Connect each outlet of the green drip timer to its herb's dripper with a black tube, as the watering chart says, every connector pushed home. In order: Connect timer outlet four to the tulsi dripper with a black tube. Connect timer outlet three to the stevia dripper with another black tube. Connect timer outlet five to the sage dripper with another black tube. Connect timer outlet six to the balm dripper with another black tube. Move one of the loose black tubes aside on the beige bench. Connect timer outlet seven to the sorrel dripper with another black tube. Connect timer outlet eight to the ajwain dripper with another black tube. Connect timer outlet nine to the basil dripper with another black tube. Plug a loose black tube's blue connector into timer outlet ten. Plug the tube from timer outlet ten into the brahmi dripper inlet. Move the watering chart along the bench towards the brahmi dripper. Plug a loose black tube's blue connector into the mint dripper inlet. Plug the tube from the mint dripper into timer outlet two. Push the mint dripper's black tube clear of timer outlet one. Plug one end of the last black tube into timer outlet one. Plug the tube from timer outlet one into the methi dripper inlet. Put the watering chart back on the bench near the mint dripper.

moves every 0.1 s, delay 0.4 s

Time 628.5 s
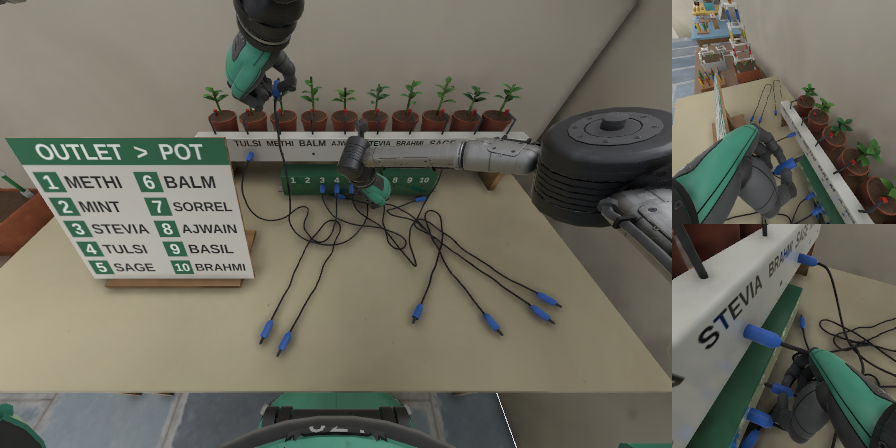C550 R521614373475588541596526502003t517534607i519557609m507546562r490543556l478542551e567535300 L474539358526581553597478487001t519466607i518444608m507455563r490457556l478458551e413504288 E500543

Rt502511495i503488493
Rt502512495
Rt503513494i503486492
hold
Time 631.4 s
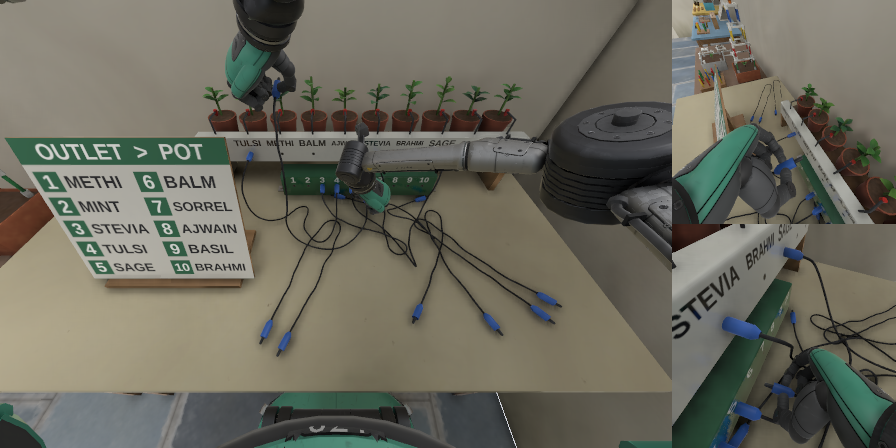C550 R521614369475588542596528498003t517534606i520557609m507546562r490543556l478542551e568534300 L474539358526581553597478487001t519465607i519444609m507455562r490457556l478458551e413504288 E500543

R500499505
R500499504
R500498503
R499498503t502508496i501491495
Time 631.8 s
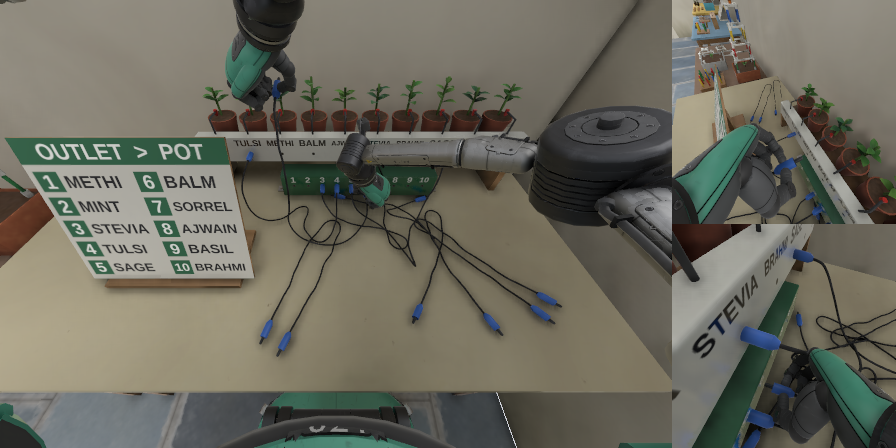C550 R521614373475588541596529497003t517534606i520557609m507546562r490543556l478542551e566535301 L474539358526581553597478487001t519465607i519444609m507455562r490457556l478458551e413504288 E500543

R498498503t502510496i501490494
Rt502511495i501488493
R499498502t502512494i502487492
Rt502513494i503486492
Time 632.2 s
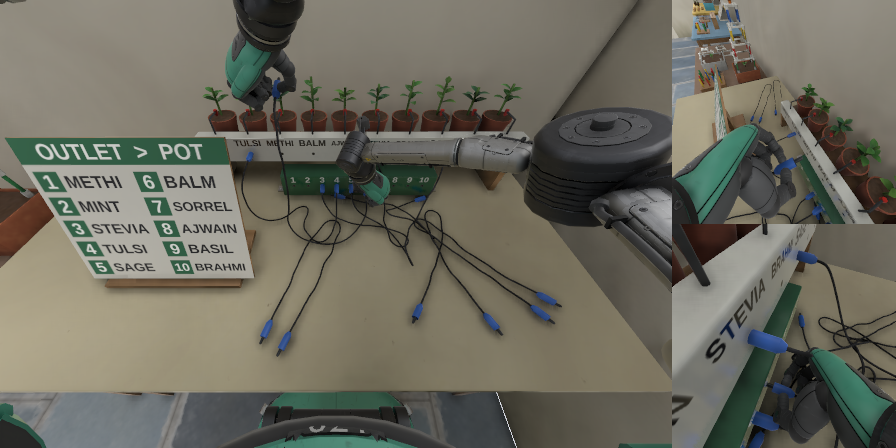C550 R521614375475588541596529497003t517534606i519557609m507546562r490543556l478542551e565535301 L474539358526581553597478487001t519465607i519444609m507455562r490457556l478458551e413504288 E500543

Rt502514493i503486491
hold
hold
hold
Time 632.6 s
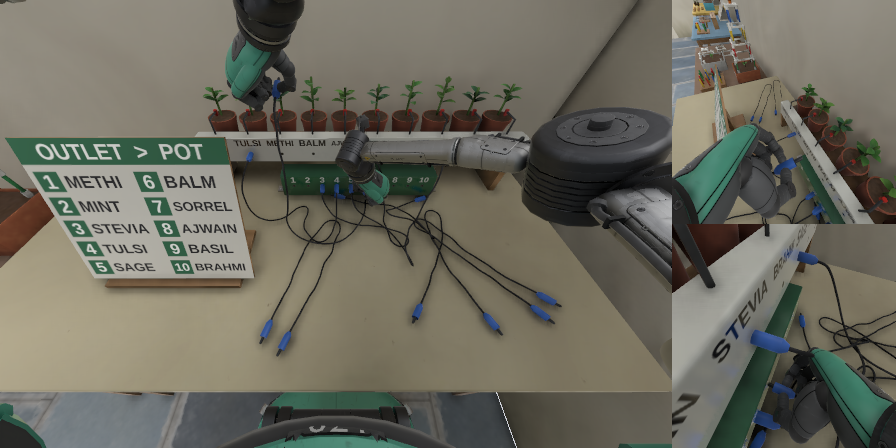C550 R521614375475588541596529497003t517534606i518557609m507546562r490543556l478542551e564535301 L474539358526581553597478487001t519465607i519444609m507455562r490457556l478458551e413504288 E500543

R499498504t503519489i504480487m500499501r500500501
R499498506t504523486i505477483
R499498508
R499498508t504523485r499500499
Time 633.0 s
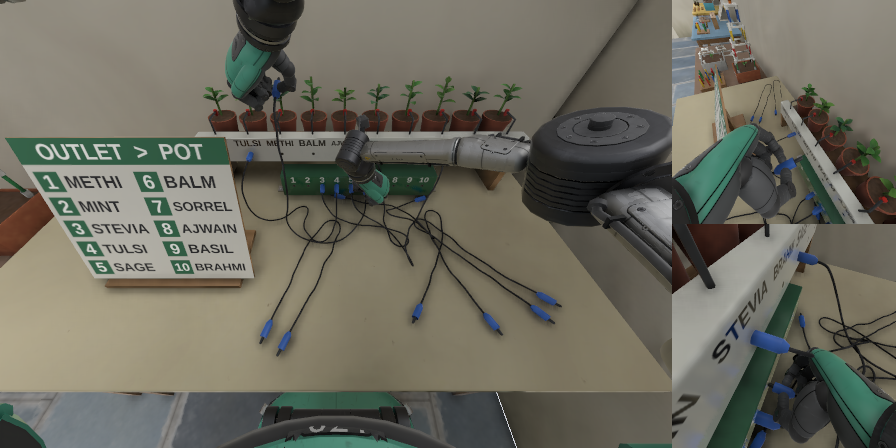C550 R521614375475588541596529497002t517535606i519557609m507546562r490543556l478542551e564535301 L474539358526581553597478487001t519465607i519444609m507455562r490457556l478458551e413504288 E500543

R499497509m500500499
R498497511
R498497512
R498497511
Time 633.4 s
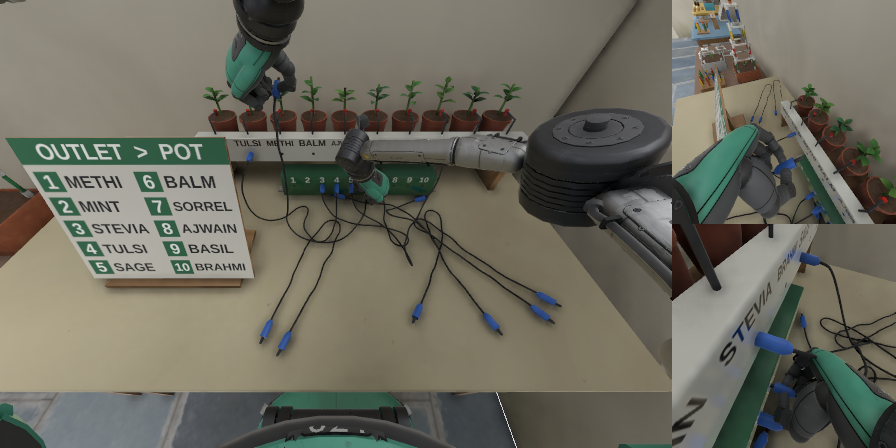C550 R521614376475588540596529496001t516535606i518557609m507545563r490543557l478542551e563535301 L473539358526581553597478487001t519465607i519444609m507455562r490457556l478458551e413504288 E500543

hold
hold
hold
hold
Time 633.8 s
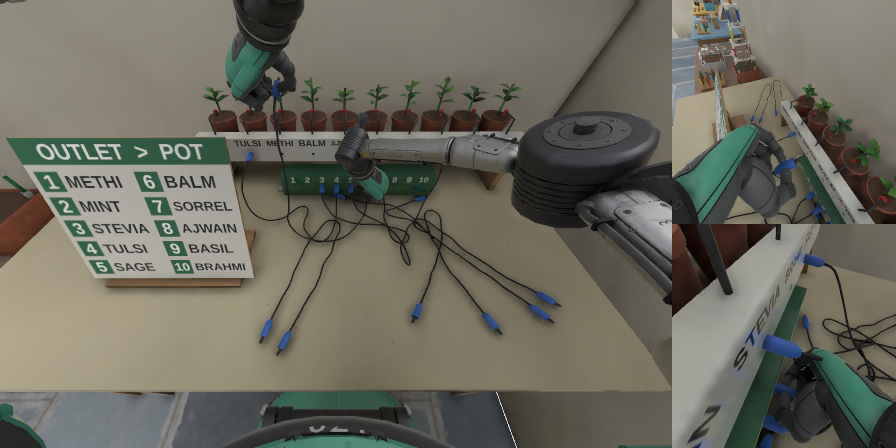C550 R521614378475588540596528496000t515536606i518558609m507545562r489543556l478542551e561536301 L473539358526581553597478487001t519465607i519444609m507455562r490457556l478458551e413504289 E500543

hold
R498497506
R498498502
R499498499
R499499497
R499499498500500500500
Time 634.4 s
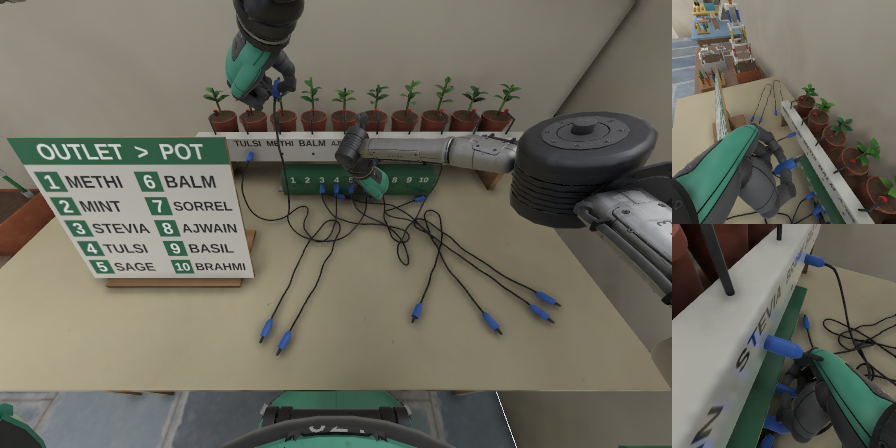C550 R521614379475588540596528496000t514536606i518558610m507545562r489543556l478542551e561536302 L473538358526580554597478487001t519465607i519444609m507455562r490457556l478458551e413504289 E500543

hold
hold
Rt505520487i505479484m500500501r500500501
Rt503510495i502490492m500499505r500499502l500500502
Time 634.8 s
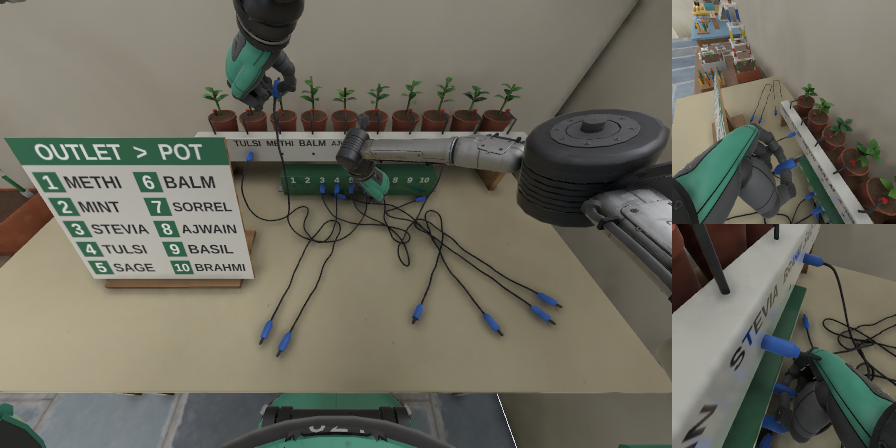C550 R521614377475588541596529497000t516536606i518557609m507545562r489543556l478542551e563535301 L474539358526581553597478487001t519465607i519444609m507455562r490457556l478458551e413504288 E500543

Rt502496499i500505497m499499509r500499505l501497505
Rt501492501i499510499m499500508r500498505l501497506
Rt501490502i499511499m500500503l501498506
Ri499509500m500500502r500500502
Rt500497500i500502500m500500503r500500502
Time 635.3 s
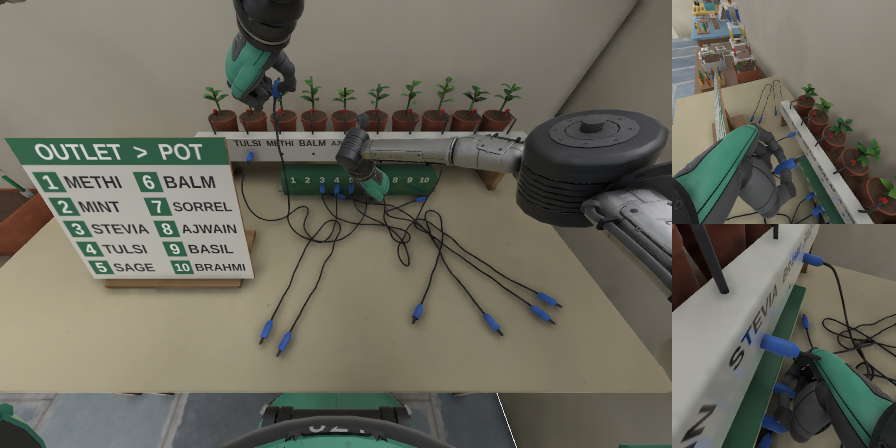C550 R521614377475588541596529496000t516535606i518557609m507544564r490543557l478542552e563536301 L473539358526581553597478487001t519465607i519444609m507455562r490457556l478458551e413504288 E500543

Rt500500499l500500501
R500498499r500500502
R501496498m500500501r500500502
R502493495
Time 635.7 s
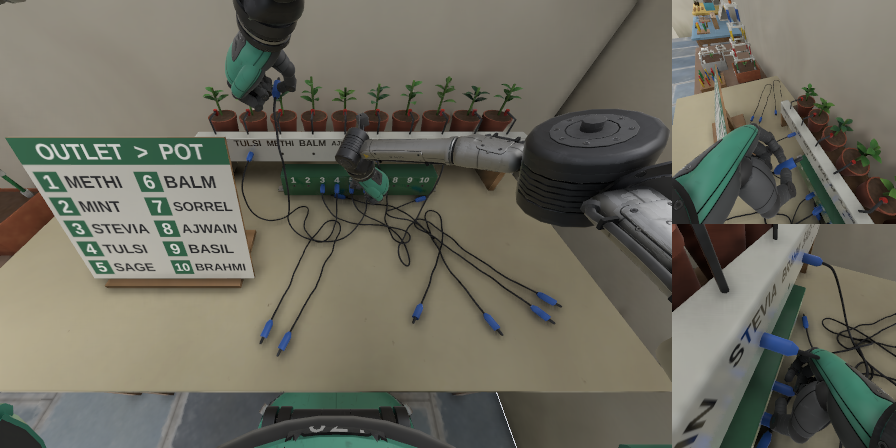C550 R521613377475588541596529496015t517526608i517569607m506544571r490541562l479539558e563535301 L474539358526581553597478487001t519465607i519444609m507455562r490457556l478458551e413504288 E500543

R502491490
R502491486r500499501
R502493483
R502495481
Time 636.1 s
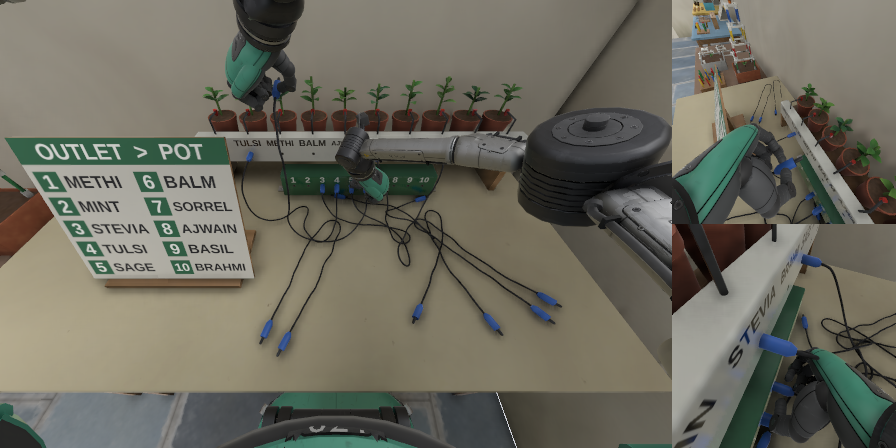C550 R521613377475588541596529496015t517526607i517568608m506544574r490541564l478539559e563535301 L474539358526581553597478487001t519465607i519444609m507455562r490457556l478458551e413504288 E500543

R501496481
R501493483 L501501500
R501488485 L502504501
R503480488 L503508504500499500500
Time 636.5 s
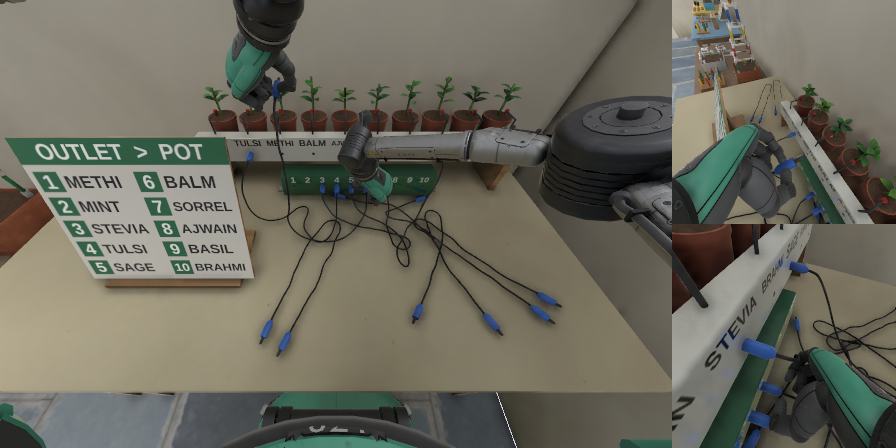C550 R522609372475588541596529497015t517526607i517568608m506544574r490540566l478539559e568532300 L474539358526581553597478487001t519465607i519444609m507455562r490457556l478458551e413504288 E500543

R504471489500499500500 L505512506499499500500
R508463488501499500500 L508516507498499500500
R512456487502498501500 L510518508498499500500
R519455488503498501500 L511522509497498500500
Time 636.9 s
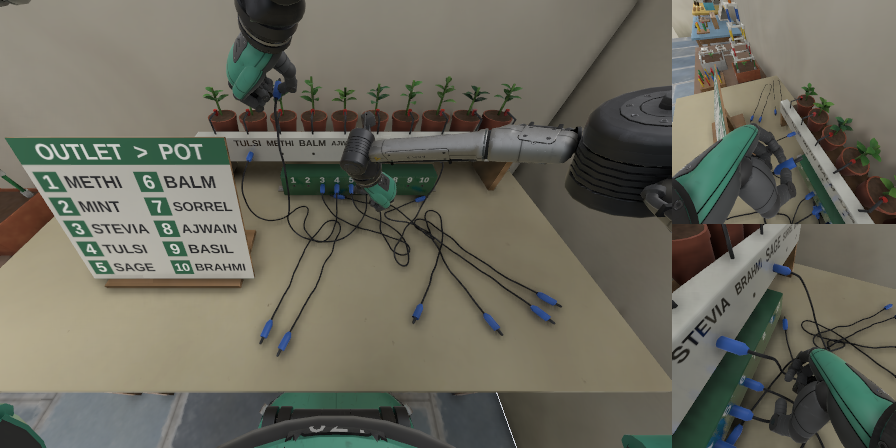C550 R522606365475588542596529497015t517526607i518568608m506544574r490540566l478539559e574529299 L474540358526581553597478487001t519465607i519444609m507455562r490457556l478458551e414504288 E500543

R527458491505498501500 L512526510495497499500
R531466496506497501500e534484478 L512534510494496499500
R531475500506497501500e529487479 L510542509495495499500
R526482501505498500500e523492483 L507548508496496500500
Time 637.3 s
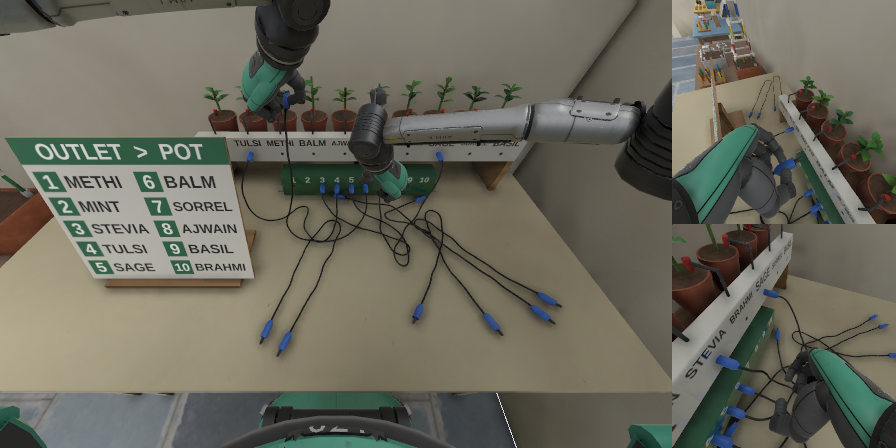C550 R525592360474587543596529499015t517526607i518568608m506544574r490540566l478539559e582521296 L477546361525582552597478489001t519465607i519444609m507455562r490457556l478458551e418506291 E500543

R519485501504499500500e517497487 L505551507497497500500
R513485500503500500500 L504550506
R509485499 L503548505499499500500
R506488498501500499500 L502541504
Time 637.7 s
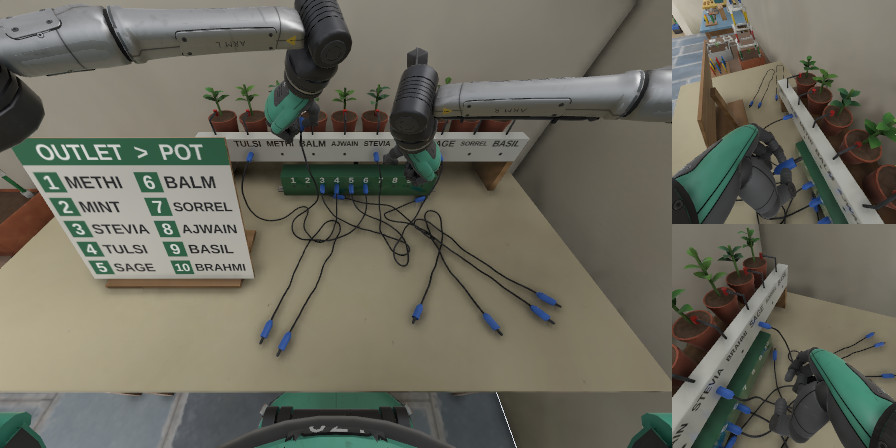C550 R537577358471582549595531505015t517526607i518568608m506544574r490540566l478539559e595514288 L481560365523585547597476496001t519465607i519444609m507455562r490457556l478458551e425512296 E500543

R503491499 L502529503500499500500
R501494499 L501517502
hold
hold
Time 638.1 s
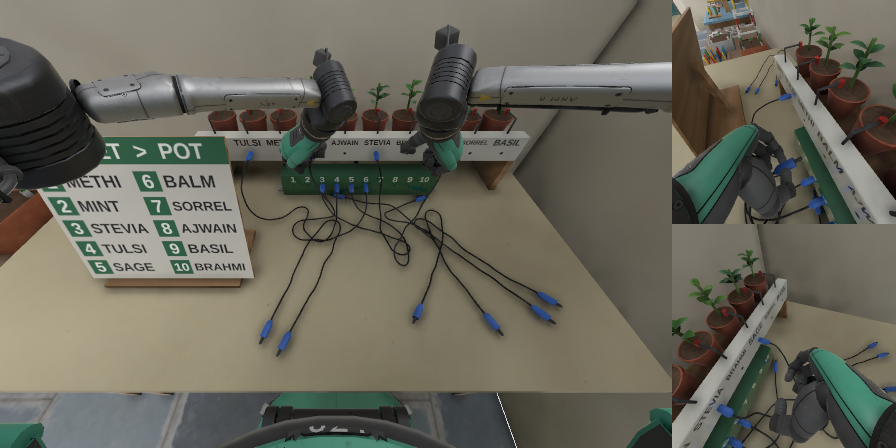C550 R544570358470580552595531507015t517526607i518568608m506544574r490540566l478539559e601513283 L483582368521587544597476500001t519465607i519444609m507455562r490457556l478458551e430522299 E500543

R500500500 L500499499
hold
hold
L500499505498501499500t502479488i505522482
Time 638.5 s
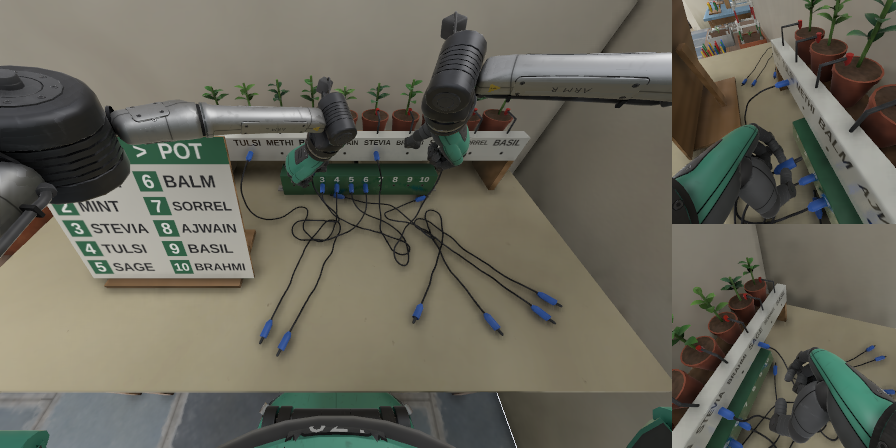C550 R545568358471580552595530507015t517526607i518568608m506544574r490540566l478539559e602512282 L484590369521587545597476501001t519465607i519444609m507455562r490457556l478458551e432526300 E500543

L500498510497501499500t502482490i505520484
L500497513496502500500t501483492i504518486
L500497513496502500500t501485492i504517487
L500498513496501500500t501485493
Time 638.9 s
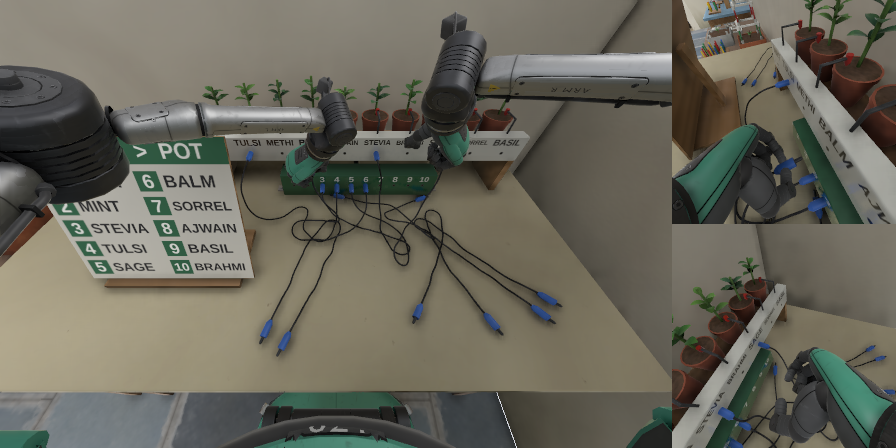C550 R545568358471580552595530507015t517526607i518568608m506544574r490540566l478539559e602512282 L484590369521587544597476501001t519465607i519444609m507455562r490457556l478458551e432526300 E500543

L501498512497501500500t501486493i504516488
L500498510498501500500
L500499507t501487494i504515489
L500499505
